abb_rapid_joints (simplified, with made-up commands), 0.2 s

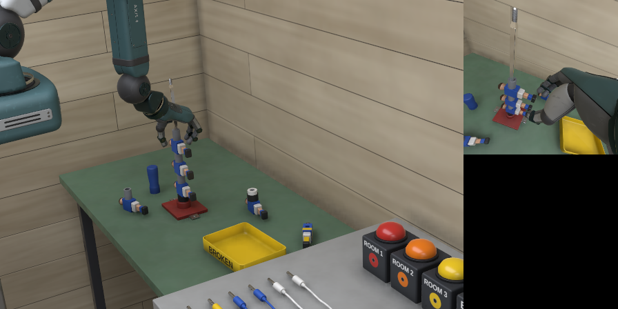R joints -19 56 125 -45 36, 500 186 934, 7 40 -91, 99 -16 0, 46, tips 15 16 124, 21 77 125, 4 77 125. Torso joints 832. Base. Camera -279 -1469 1600, 46 81 -37, 85 -52 -8
MoveAbsJ [-19.0,56.2,125.4,-44.8,36.3], v10, fine, tool0;
g_MoveTo 46.1;
Set_thumb [15.2,16.3,123.7];
Set_index [20.8,77.2,125.0];
Set_middle [4.0,77.5,125.0];
Set_torso [832.4];
Set_base [0.0,0.0,0.0];

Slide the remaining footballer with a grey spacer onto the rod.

MoveAbsJ [-23.2,57.1,129.6,-49.7,36.2], v300, fine, tool0;
g_MoveTo 46.6;
Set_thumb [15.0,15.3,123.7];
Set_index [20.8,77.9,124.9];
Set_middle [4.1,78.2,125.0];
Set_base [0.1,0.0,0.0];
